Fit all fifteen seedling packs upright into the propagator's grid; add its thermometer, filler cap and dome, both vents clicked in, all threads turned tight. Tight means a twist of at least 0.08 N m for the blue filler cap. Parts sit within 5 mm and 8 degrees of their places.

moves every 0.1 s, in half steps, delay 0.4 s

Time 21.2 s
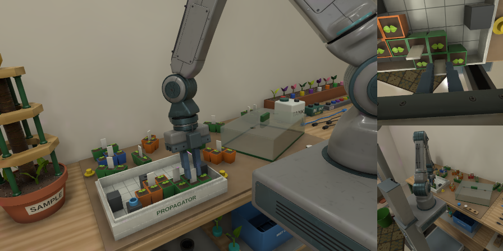C520 R502588384508599485587500549019e538452383

R500482500
R500456500
R501440520502502500500
R504444556502508500500
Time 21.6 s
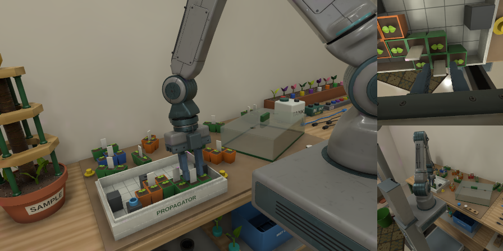C520 R502588384508599485587500549031e538453383

R503462593504514497500
R503478613506518497500
R504492617508520499500
R504498619508524499500
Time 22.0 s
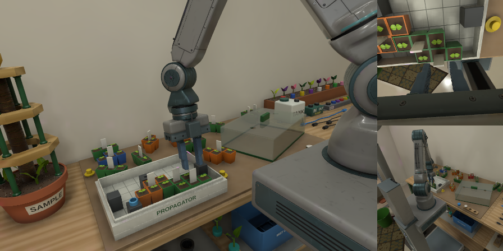C520 R502581385508599486587500549031e543449381

R504500619508526499500
R502502619510528499500
R502502617510528499500
R502502617510530501500
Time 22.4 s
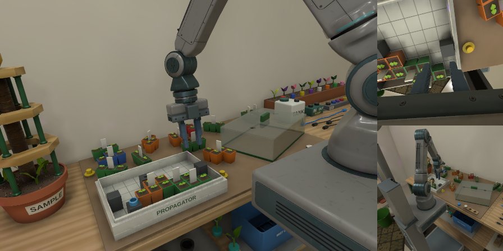C520 R502576409507599489593497537031e546448386

R504502619510530501500
R504500619512532500500
R502500617512532500500
R502502617510530503500
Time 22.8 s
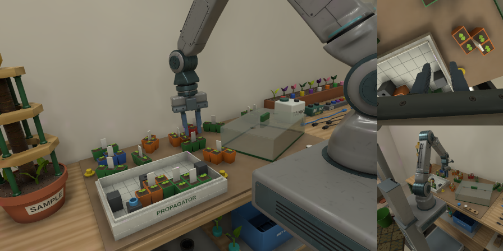C520 R503576433507600493598495517031e544453394

R504502619510530503500
R504502619510528503500
R502502615508526503500
R502502617508526503500
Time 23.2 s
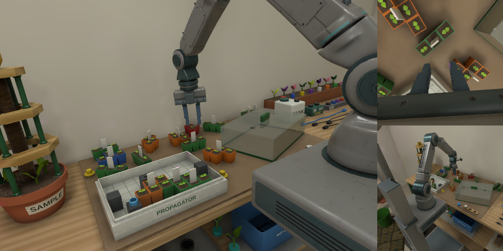C520 R504576457506600499600494494031e542459403

R502504617508524503500
R502508615506520503500
R502514599504516501500
R501520577504510501500
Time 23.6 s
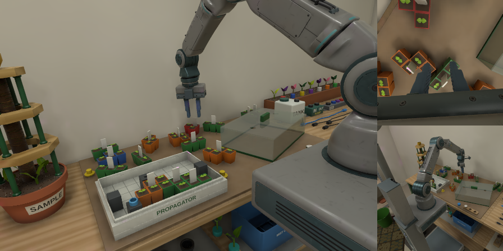C520 R504577481504600504597497475031e540469413

R498518545504506501500
R501510520
hold
hold
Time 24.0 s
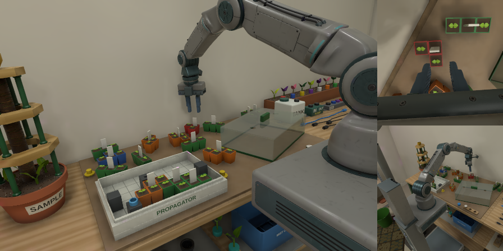C520 R505579503504600506592499461031e539484425

hold
R500524498500500500497
R500548498
R500558498500502500497
R498544500
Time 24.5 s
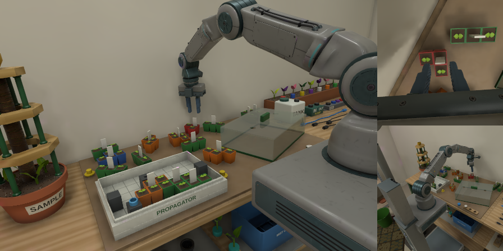C520 R505581507504600508591500460031e539490428

R500528500500500500497
R498514502
R500506500500500500497
hold
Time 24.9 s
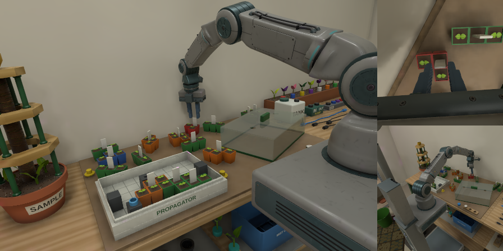C520 R505589507504600508591500459026e538494429

R500500500500500500497
hold
hold
hold
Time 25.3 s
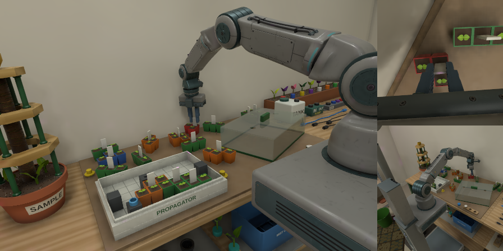C520 R505593507504600508591500459020e538496430

hold
R500472498
R499440492500498500497
R492408475500492500500
R483398450498486500500
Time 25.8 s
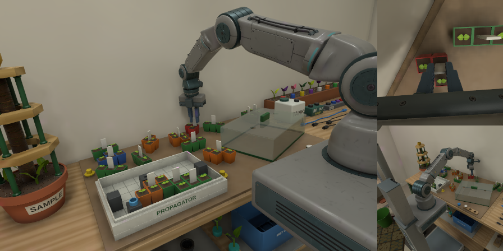C520 R505593507504600508591500459018e538497430

R471410419498474498500
R463434396498462498500
R457464379496450499500
R456480375494442499500
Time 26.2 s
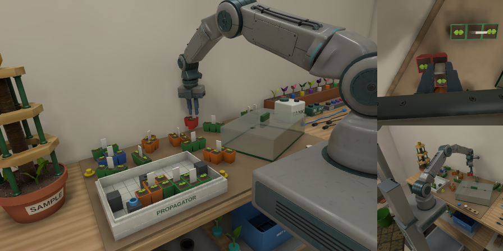C520 R504580504503600508593500462018e539489427

R456492375494436497500
R455494377496434499500
R455496381496432499500
R458496385496432499500
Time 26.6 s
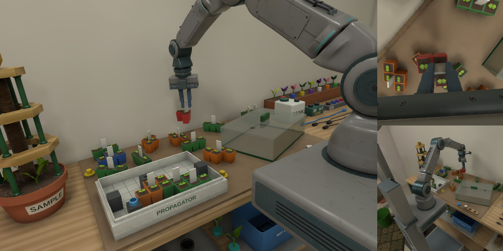C520 R496568482502600507600499491017e539471414

R460498388496432499500
R461498390496432501500
R461498392496430501500
R461496392496430503500
